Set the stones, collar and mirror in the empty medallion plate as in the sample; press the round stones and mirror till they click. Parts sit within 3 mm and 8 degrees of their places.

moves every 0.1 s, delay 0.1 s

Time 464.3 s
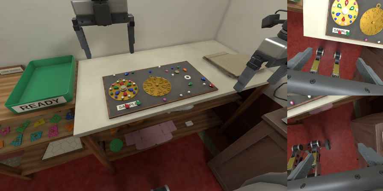C546 R581559316500600500597500526110e625510259 L478543332500600500597500526110e426505284 E485546

hold
B505500500
B518500500
B535500500
B547500500
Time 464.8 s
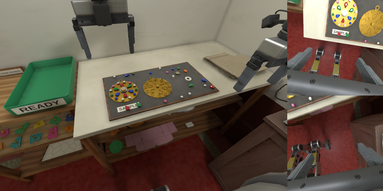C546 R581559316500600501597500526110e625510260 L478543333499600500597500526110e426505285 E485546

B549500500
B542500499
B527500499
B510500501
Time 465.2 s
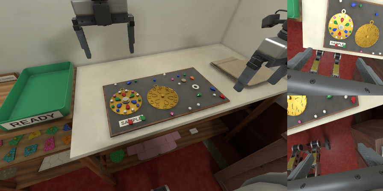C546 R581559316500600500597500526110e626510257 L478544332500600500597500526110e427504282 E485546

B500500509
B498500522
R499500501 L499500500 B499500536
B500500549
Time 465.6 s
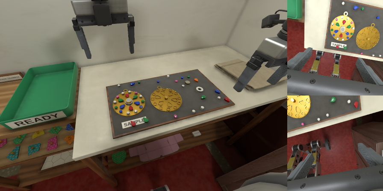C546 R581559316500600500597500526110e625510259 L477543332500600500597500526110e426505284 E485546

L499500500 B500500559
R499500500 B501500567
L499500500 B501500573
B501500576
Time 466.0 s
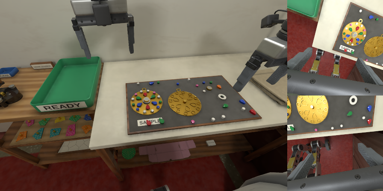C546 R581559316500600500597500526110e625511260 L477543332500600500597500526110e426505284 E485546

B500500577
B500500574
B500500569
B500500562
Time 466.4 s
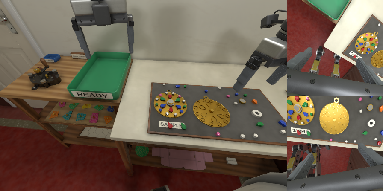C546 R581559316500600500597500526110e625511260 L477543332500600500597500526110e426505284 E485546

B500500552
B500500540
L501500500 B500500527
R501500499 B500500514
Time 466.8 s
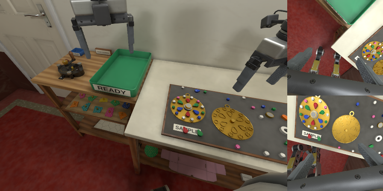C546 R581559316500600500597500526110e625511260 L477543332500600500597500526110e426505284 E485546

L502500500
L501500500
R501500500
hold
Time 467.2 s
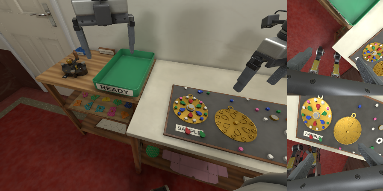C546 R581559316500600500597500526110e625510259 L478543332500600500597500526110e426505284 E485546

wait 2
E496500
E477499
E446499
E412498
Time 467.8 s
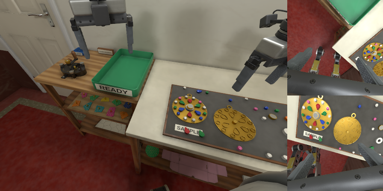C546 R579559317500600500596500528110e625510262 L475544332500600500596500528110e425505283 E484546

E386497
E374496
E380496
E403497
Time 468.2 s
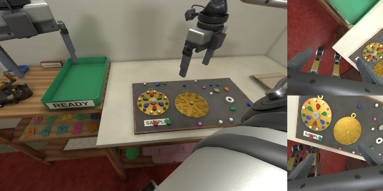C546 R529559343500600500572500570110e595511316 L430544307500600500572500570110e409505240 E456545

E438499
hold
hold
hold
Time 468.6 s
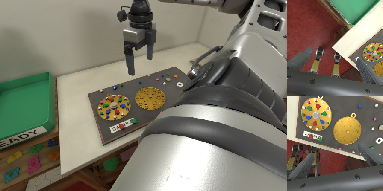C545 R497559346500600500550500586110e568511338 L412544285500600500550500586110e409505215 E440545

hold
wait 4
R502501502
R504503504501500500500
R507505506502501499500e505501497
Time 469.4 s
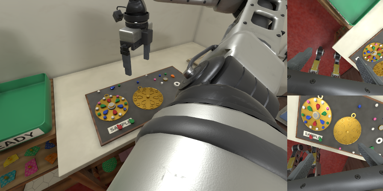C545 R497560347500600500550500587110e568510337 L411544284500600500550500587110e410505214 E440545

R509507507e506504497
R511508509502501499500e508503495
R514510510502501499500e510502493
R516512510502501499500e512504492
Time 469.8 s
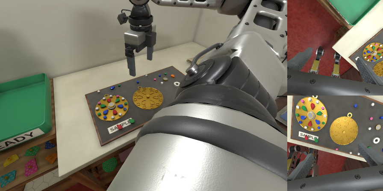C545 R500562350501600503551497586110e571511336 L411544284500600500550500587110e410505214 E440545

R518513510502501499500e511506492
R519515509e512507491
R519517508501501499500e513509491
R519519506e513511491
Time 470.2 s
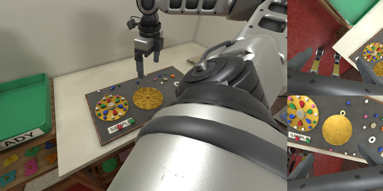C545 R508569354502600505552494585110e577514331 L411544284500600500550500587110e410505214 E440545

R518520504e512512491
R517520502499500500500e511512491
R515521501498499500500e511515492
R513521499498499501500e510516492
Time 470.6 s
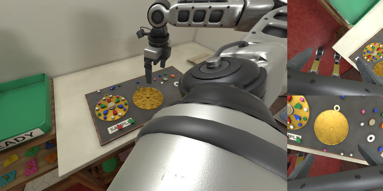C545 R515576356503600505552494585110e581518328 L411544284500600500550500587110e410505214 E440545

R510520498498499501500e510514492
R508518496498499501500e506511494
R505516496498499501500e504512496
R504513496499499501500e505510495
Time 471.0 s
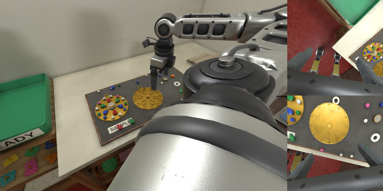C545 R520586355501600501551498586110e585525325 L411544284500600500550500587110e410505214 E440545

R503509497499499501500e504508496
R501505498e501505499
R500503499
hold
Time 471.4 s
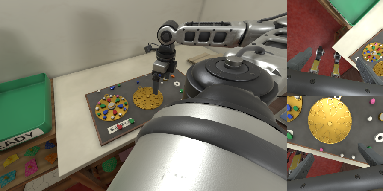C545 R521590354500600500550500587110e586528324 L412544284500600500550500587110e409505214 E440545

hold
hold
R516517495500500500460
R532535489500500500460
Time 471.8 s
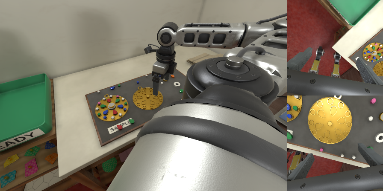C545 R521590354500600500550500587110e586528324 L411544284500600500550500587110e409505214 E440545

R540542485500500500460e519495469
R538539486500500500460e515496473
R527530490500500500460e509499482
R516519495500500500488
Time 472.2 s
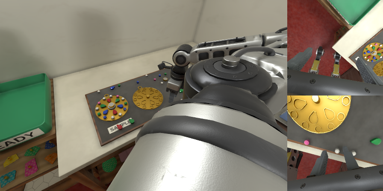C545 R538608348500600500550500587028e594525312 L411544284500600500550500587110e409505214 E440545

R506509498
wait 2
R500500500
R500501500
R500506499
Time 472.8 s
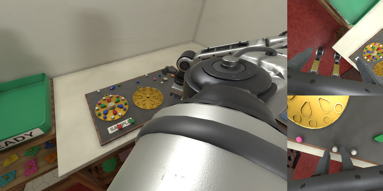C545 R540610347500600500550500587026e594525311 L411543284500600500550500587110e410505214 E440545

R500510499
R500509500
R500506500
R500503500
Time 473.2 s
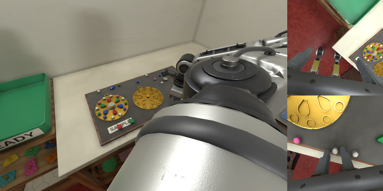C545 R540613347500600500550500587026e593525312 L412544284500600500550500587110e410505214 E440545

R500501500
hold
R500500500500500500474
hold
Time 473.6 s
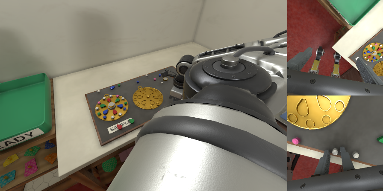C545 R540614347500600500550500587026e593525313 L411544284500600500550500587110e410505214 E440545

hold
hold
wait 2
R500492500
R497483500
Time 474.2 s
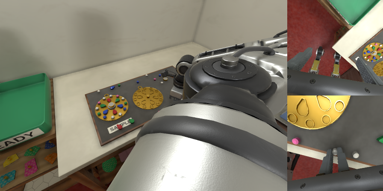C545 R540614347500600500550500587012e593525313 L411544284500600500550500587110e410505214 E440545

R482480501
R466482503e489507522
R456491504e481511534
R457500504
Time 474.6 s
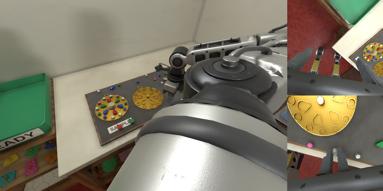C545 R530606348500600500550500587012e592526316 L412544284500600500550500587110e410505214 E440545

R469507502
R483510501
R494507500
hold
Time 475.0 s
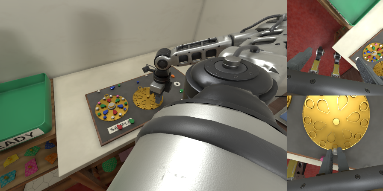C545 R519609348500600500550500587012e583529328 L411544284500600500550500587110e410505214 E440545

R500500500
hold
R500501500
R500505500
R501510501
R501509501
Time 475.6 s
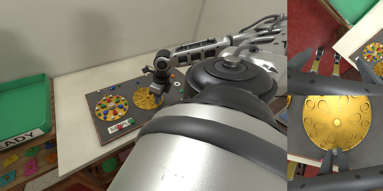C545 R518611348500600500550500587012e582529329 L411544284500600500550500587110e410505214 E440545

R500506500
R499503500
R500503500
R500503500
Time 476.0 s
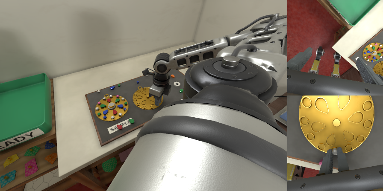C545 R519613349500600500550500587012e582529330 L411544284500600500550500587110e409505214 E440545

hold
hold
R500501500500500500510
R500501500500500500509
